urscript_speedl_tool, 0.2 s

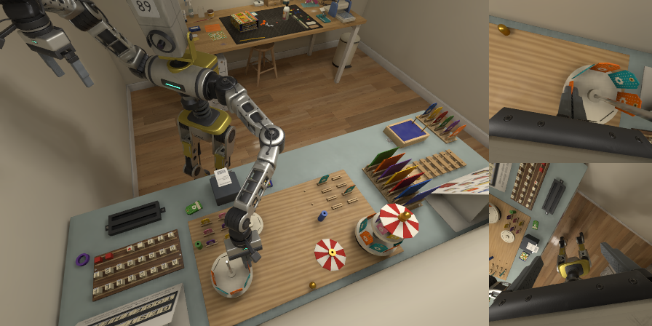R -493 356 556, 0 100 0, -90 0 44, 110. L -6 809 150, 13 91 -40, -95 0 -31, 1. Base. Camera 921, -2 82 58, 100 2 0

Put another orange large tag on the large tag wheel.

speedl(in_tool([0.000, 0.000, 0.000, 0.00, 0.00, 0.00]), a=5) # right
rq_move(0) # right
speedl(in_tool([0.000, 0.000, 0.000, 0.00, 0.00, 0.00]), a=5) # left
rq_move(209) # left
set_base([0.000, 0.000, 0.00])
